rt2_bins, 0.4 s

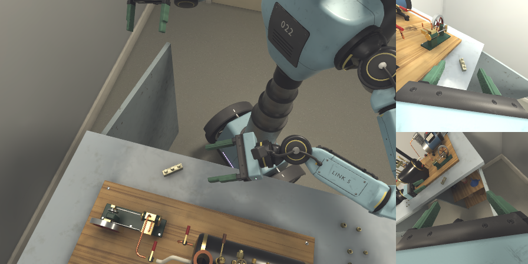R 421 -241 1108, 50 61 -61, 55 -77 -33, 110. L 446 183 1005, 82 -44 -37, -44 -89 8, 76. Camera 618 383 1666, -25 -40 -88, -87 50 2

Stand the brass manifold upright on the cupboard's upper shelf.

0 128 128 128 128 128 128 0 165 96 108 149 148 177 115
